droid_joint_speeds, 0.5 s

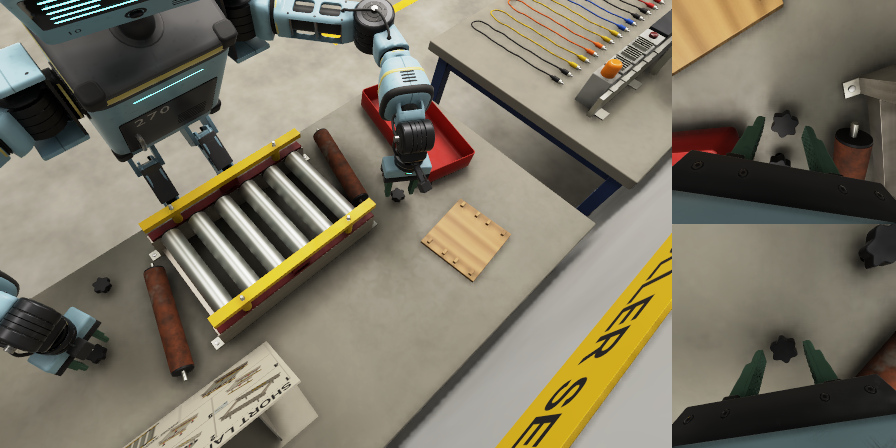R joints 122 74 -100 102 89 -82 5, 473 -443 842, 0 0 -100, -41 91 0, 52. L joints 125 45 -106 77 -84 79 -2, 601 342 843, 0 1 -100, -54 -84 -1, 52. Torso joints 366. Base. Camera 922 -191 1716, -35 34 -87, 65 76 3

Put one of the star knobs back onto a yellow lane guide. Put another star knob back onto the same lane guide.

[-0.08, -0.03, -0.03, -0.03, -0.04, 0.10, -0.01, 0.52, -0.08, -0.02, -0.02, -0.02, -0.05, -0.08, -0.01, 0.52, -0.001, 0.000, 0.000, 0.000]
